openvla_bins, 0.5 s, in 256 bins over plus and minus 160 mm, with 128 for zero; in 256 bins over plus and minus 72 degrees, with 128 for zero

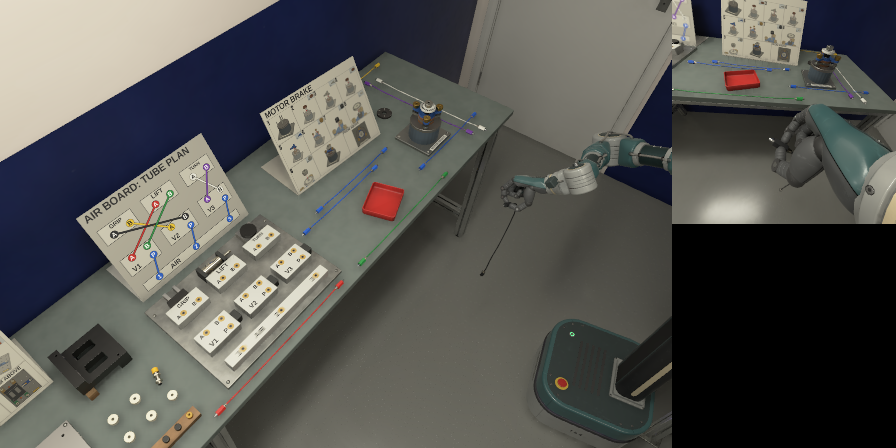R 513 -57 1522, -43 71 56, -52 -70 49, 2, tips 20 32 107, 19 54 109, 7 45 62, -10 43 56, -22 42 51. Base. Camera 2100, 0 -62 -79

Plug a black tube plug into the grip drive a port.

131 122 79 153 114 107 0 128 128 128 128 128 128 128 128 128 128 128 128 128 128 128 128 128 128
